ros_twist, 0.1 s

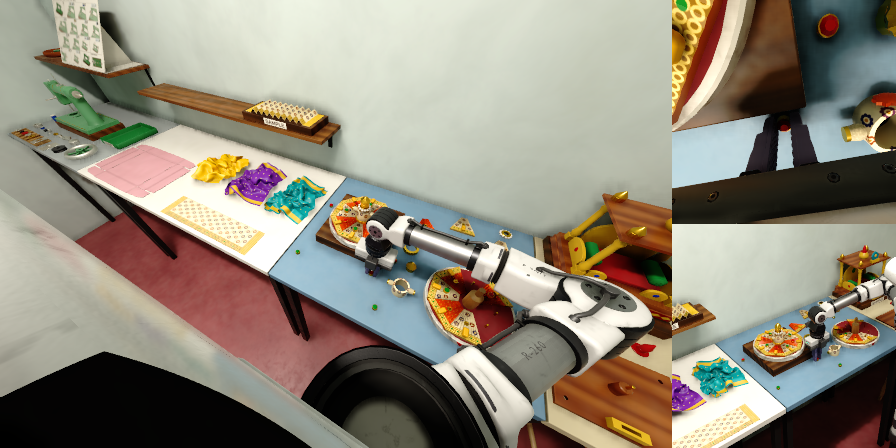R 615 107 816, -1 0 -100, 2 -100 0, 15. Base. Camera 240 37 1446, 59 31 -74, 47 -88 0

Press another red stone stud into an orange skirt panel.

twist: {linear: {x: 0.002, y: -0.004, z: 0.111}, angular: {x: 0.00, y: 0.00, z: 0.00}}
gripper: {position: 0.000}
cmd_vel: {linear: {x: 0.000, y: 0.000}, angular: {z: 0.00}}
